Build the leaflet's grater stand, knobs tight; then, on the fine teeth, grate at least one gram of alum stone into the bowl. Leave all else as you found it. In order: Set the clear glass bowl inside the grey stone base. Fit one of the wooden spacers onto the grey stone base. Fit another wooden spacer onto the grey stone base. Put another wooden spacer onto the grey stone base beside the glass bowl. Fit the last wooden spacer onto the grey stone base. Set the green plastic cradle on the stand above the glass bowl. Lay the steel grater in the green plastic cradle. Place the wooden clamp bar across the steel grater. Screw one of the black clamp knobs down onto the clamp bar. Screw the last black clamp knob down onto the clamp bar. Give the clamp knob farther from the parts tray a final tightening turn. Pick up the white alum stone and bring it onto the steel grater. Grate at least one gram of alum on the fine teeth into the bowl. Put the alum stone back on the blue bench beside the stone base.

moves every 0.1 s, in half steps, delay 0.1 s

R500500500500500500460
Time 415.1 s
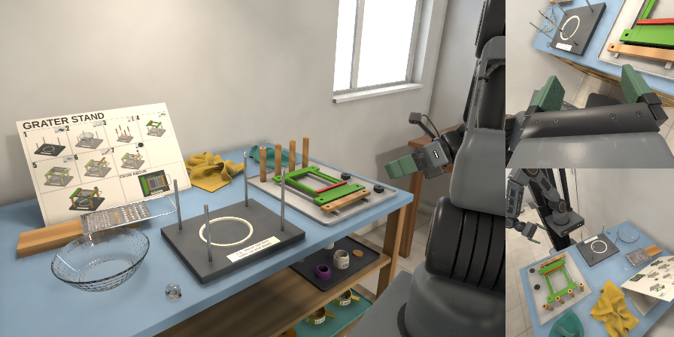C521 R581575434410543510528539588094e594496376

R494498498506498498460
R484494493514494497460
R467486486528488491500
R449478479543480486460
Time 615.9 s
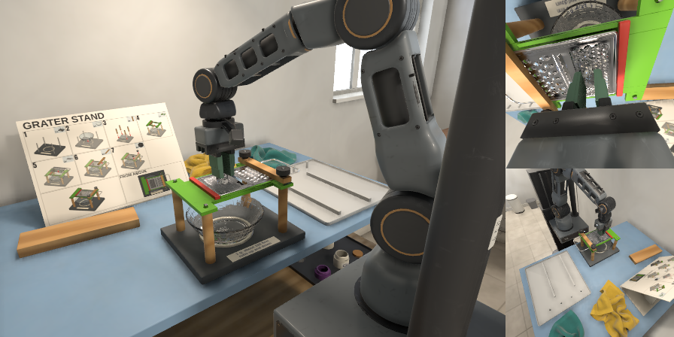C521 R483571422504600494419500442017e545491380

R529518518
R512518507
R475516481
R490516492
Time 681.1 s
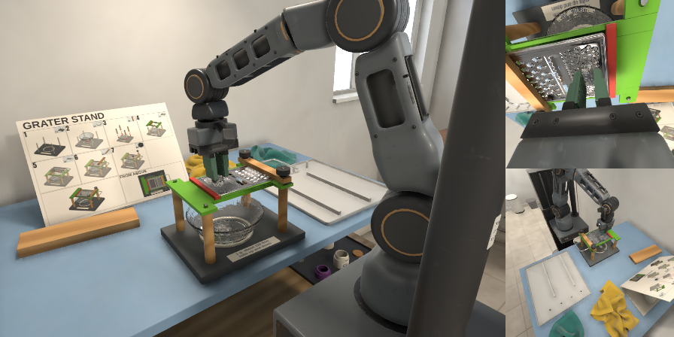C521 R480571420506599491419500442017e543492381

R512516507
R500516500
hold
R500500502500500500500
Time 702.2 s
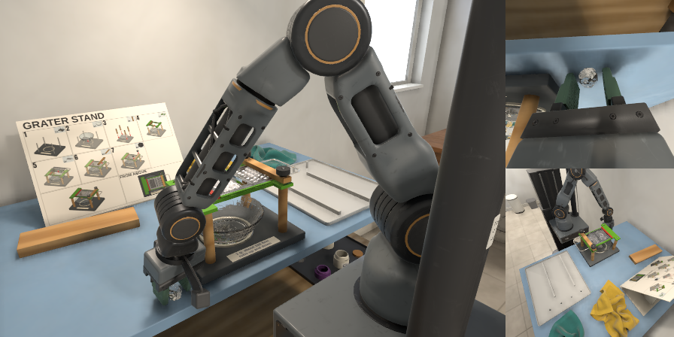C521 R460611376479596520430500428044e525498366

hold
hold
R500498500
R502490498
R504478496
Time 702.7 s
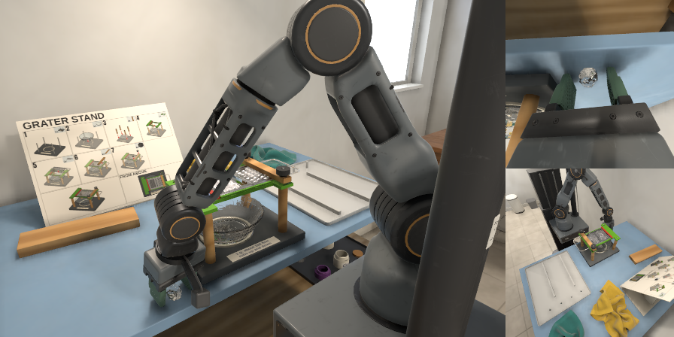C521 R460611376479596520430500428052e525498366

R508456492
R510434491
R510410491
R508398492
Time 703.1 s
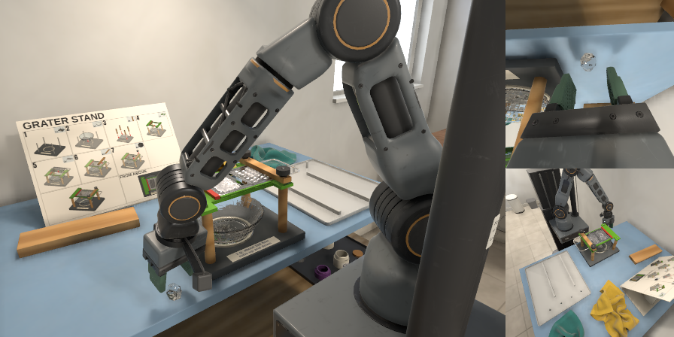C521 R462602375479596520430499428052e533494366

R504398496
R500406500
R500432500
R500458500
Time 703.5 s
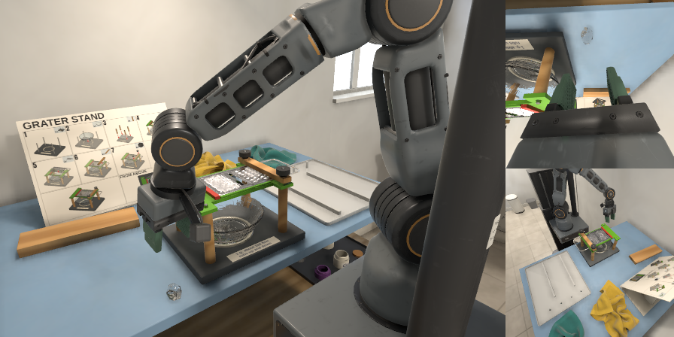C521 R463578373479596520430499428052e547490366

R500480500
hold
hold
hold
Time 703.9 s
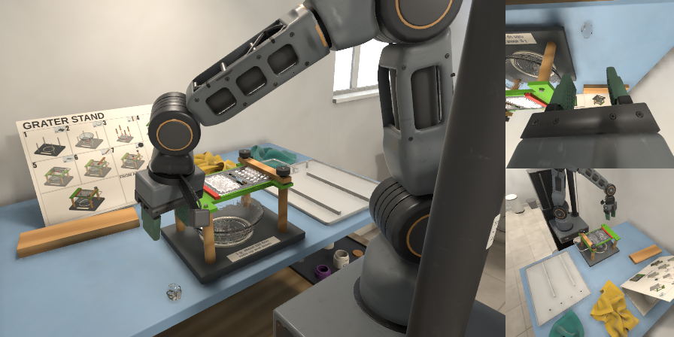C521 R463574373479596520430500428052e550489366

hold
hold
hold
hold
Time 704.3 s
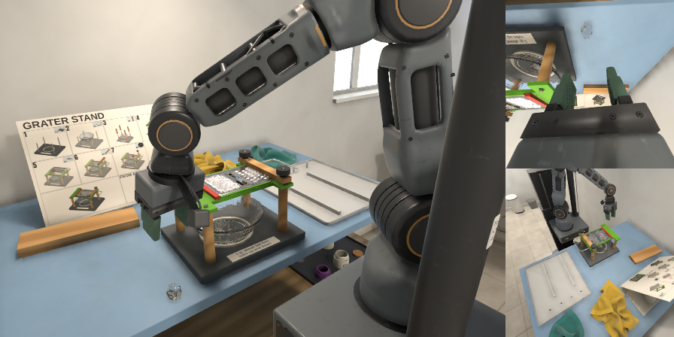C521 R463574373479596520430500428052e550489366

hold
hold
hold
hold
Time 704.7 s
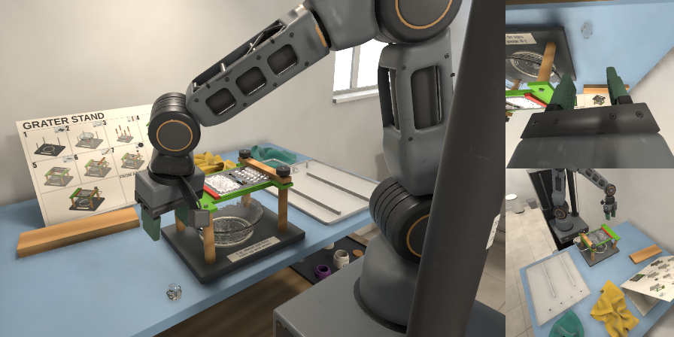C521 R463574373479596520430500428052e550489366

done
